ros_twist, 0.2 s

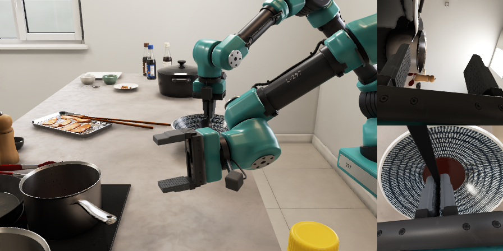R 661 -188 106, -2 -5 -100, -90 44 0, 6. L 848 287 164, 98 18 -4, 6 -10 99, 80. Camera 894 869 445, -15 -93 -34, -99 16 0

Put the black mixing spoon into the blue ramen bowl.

right_twist: {linear: {x: -0.001, y: -0.001, z: -0.019}, angular: {x: 0.00, y: 0.00, z: 0.00}}
right_gripper: {position: 0.000}
left_twist: {linear: {x: 0.000, y: 0.000, z: 0.000}, angular: {x: 0.00, y: 0.00, z: 0.00}}
left_gripper: {position: 0.080}
